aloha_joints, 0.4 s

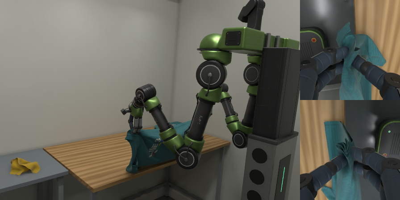R joints 12 1 146 13 -100 170, 436 -265 1083, 14 1 -99, -98 -10 -14, 2, tips 0 -13 145, 12 6 146, -12 7 146. L joints 28 5 141 28 -103 160, 436 339 1083, 14 -2 -99, 98 -17 14, 0, tips 0 9 145, 12 -8 146, -12 -9 146. Torso joints 660. Base. Camera -525 1124 1449, 72 -67 -16, -67 -74 5
[0.485, 0.083, 2.467, 0.483, -1.801, 2.785, 0.00, 0.000, 0.009, 0.145, 0.012, -0.008, 0.146, -0.012, -0.009, 0.146, 0.207, 0.015, 2.550, 0.231, -1.747, 2.970, 0.02, 0.000, -0.013, 0.145, 0.012, 0.006, 0.146, -0.012, 0.007, 0.146, 0.660, 0.000, 0.000, 0.000]

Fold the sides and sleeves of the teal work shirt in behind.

[0.482, 0.085, 2.463, 0.481, -1.799, 2.786, 0.00, 0.000, -0.022, 0.125, 0.012, 0.016, 0.133, -0.012, 0.016, 0.133, 0.207, 0.018, 2.545, 0.230, -1.745, 2.970, 0.00, 0.000, 0.019, 0.126, 0.012, -0.018, 0.133, -0.012, -0.018, 0.132, 0.660, -0.076, 0.000, 0.000]
